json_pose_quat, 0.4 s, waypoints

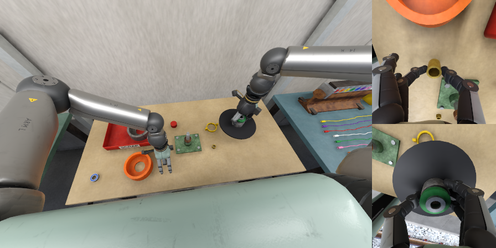R 460 -327 218, 0 0 -100, 47 -88 0, 51, tips 0 -32 144, 23 26 146, 0 36 147, -23 27 146. L 373 72 56, -1 0 -100, 100 0 -1, 24, tips 0 22 145, 23 -78 145, 0 -20 146, -23 -78 145. Base. Head -7 56. Camera 127 -12 739, 55 -7 -83, -13 -99 0
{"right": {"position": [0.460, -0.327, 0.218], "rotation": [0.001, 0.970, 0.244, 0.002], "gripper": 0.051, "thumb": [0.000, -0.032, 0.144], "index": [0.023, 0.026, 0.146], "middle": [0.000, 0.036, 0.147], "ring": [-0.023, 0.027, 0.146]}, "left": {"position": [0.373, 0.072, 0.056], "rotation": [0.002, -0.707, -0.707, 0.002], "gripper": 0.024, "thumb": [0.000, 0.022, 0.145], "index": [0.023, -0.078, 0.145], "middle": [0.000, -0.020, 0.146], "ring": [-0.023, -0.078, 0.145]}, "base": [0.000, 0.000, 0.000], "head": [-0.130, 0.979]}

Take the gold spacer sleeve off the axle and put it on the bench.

{"right": {"position": [0.460, -0.326, 0.220], "rotation": [0.002, 0.970, 0.244, 0.002], "gripper": 0.036, "thumb": [0.000, 0.002, 0.131], "index": [0.023, 0.011, 0.142], "middle": [0.000, 0.009, 0.139], "ring": [-0.023, 0.009, 0.141]}, "left": {"position": [0.374, 0.073, 0.039], "gripper": 0.009, "thumb": [0.000, 0.009, 0.141], "middle": [0.000, -0.001, 0.139], "ring": [-0.023, -0.079, 0.145]}, "head": [-0.132, 0.977]}
